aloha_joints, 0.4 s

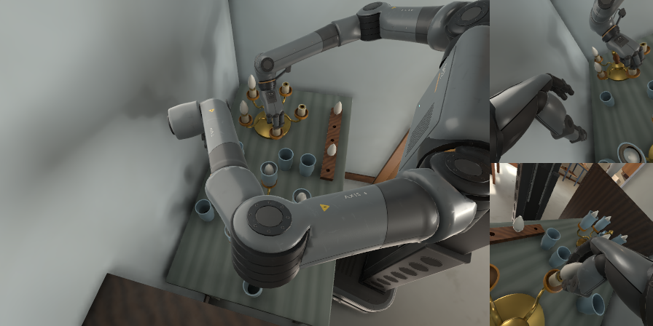R joints 53 44 -63 78 106 -79 -94, 524 -133 178, 1 -1 -100, -64 77 -1, 25, tips 16 24 123, 25 68 125, 6 65 124, -13 40 61. L joints 88 68 -94 102 102 -35 -4, 631 136 364, 0 -1 -100, -62 78 0, 76, tips 16 0 124, 28 -93 125, 6 -93 125, -13 -40 67. Torso joints 849. Base. Camera 252 500 1018, 30 -42 -86, -89 -46 -8
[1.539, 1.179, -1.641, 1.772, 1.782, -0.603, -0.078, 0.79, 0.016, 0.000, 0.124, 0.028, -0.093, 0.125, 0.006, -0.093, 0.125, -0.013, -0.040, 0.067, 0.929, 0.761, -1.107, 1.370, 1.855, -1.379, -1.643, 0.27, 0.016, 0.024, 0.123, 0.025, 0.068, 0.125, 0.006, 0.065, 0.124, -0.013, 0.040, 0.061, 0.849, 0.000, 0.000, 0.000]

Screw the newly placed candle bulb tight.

[1.539, 1.179, -1.642, 1.772, 1.781, -0.602, -0.079, 0.79, 0.016, 0.000, 0.124, 0.028, -0.092, 0.125, 0.006, -0.093, 0.125, -0.013, -0.040, 0.066, 0.765, 1.015, -1.113, 1.753, 1.618, -0.812, -0.806, 0.11, 0.018, 0.040, 0.119, 0.024, 0.058, 0.122, 0.006, 0.061, 0.122, -0.013, 0.041, 0.057, 0.850, 0.000, 0.000, 0.000]
